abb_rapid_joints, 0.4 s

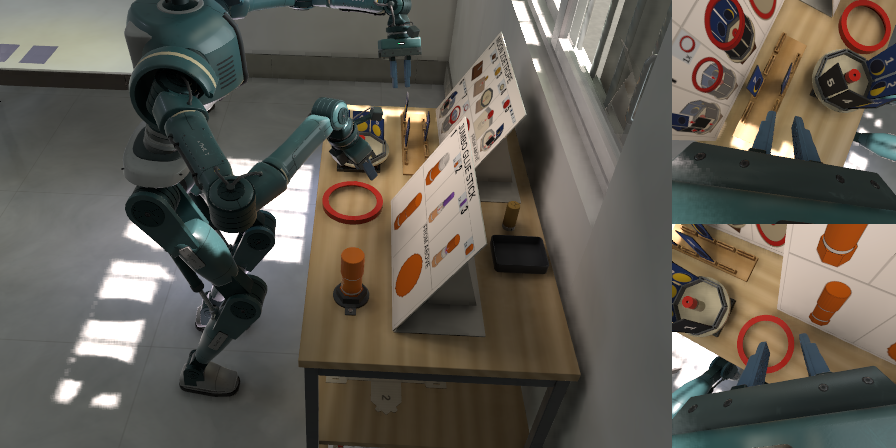R joints 65 60 -65 123 -110 73 23, 455 -181 160, 38 28 -88, 61 -79 1, 43. L joints 72 49 -67 81 -81 77 -51, 551 227 150, 11 -47 -87, -98 -21 -1, 24. Torso joints 388. Base. Camera 429 -1404 1087, -2 74 -67, 100 4 2
T_ROB_R: MoveAbsJ [65.3,59.7,-65.3,123.0,-110.1,73.0,22.9], vmax, fine, tool0;
T_ROB_R: g_MoveTo 42.8;
T_ROB_L: MoveAbsJ [71.8,49.3,-67.3,81.1,-81.1,77.4,-50.5], vmax, fine, tool0;
T_ROB_L: g_MoveTo 23.8;
Set_torso [387.7];
Set_base [0.0,0.0,0.0];

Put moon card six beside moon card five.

T_ROB_L: MoveAbsJ [71.1,43.0,-67.3,60.2,-77.6,84.7,-77.0], vmax, fine, tool0;
